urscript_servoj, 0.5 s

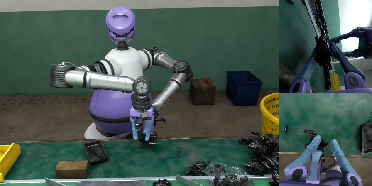R joints 122 51 -120 97 -80 85 96, 518 -342 828, 9 -14 -99, -81 -58 0, 29. L joints 90 -17 -118 76 -21 -48 -142, 509 -300 806, 64 -77 1, 0 1 100, 27. Torso joints 18. Camera 1154 -986 1405, -65 65 -39, 71 70 -2
servoj([2.1343, 0.8875, -2.1019, 1.7009, -1.4023, 1.4750, 1.6694]) # right
rq_move(182) # right
servoj([1.5752, -0.2953, -2.0562, 1.3277, -0.3603, -0.8379, -2.4734]) # left
rq_move(185) # left
set_torso([0.018])

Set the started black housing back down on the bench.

servoj([2.1135, 0.8273, -2.0028, 1.5717, -1.1871, 1.5598, 1.5826]) # right
rq_move(31) # right
servoj([1.5757, -0.2957, -2.0564, 1.3273, -0.3589, -0.8371, -2.4741]) # left
rq_move(220) # left
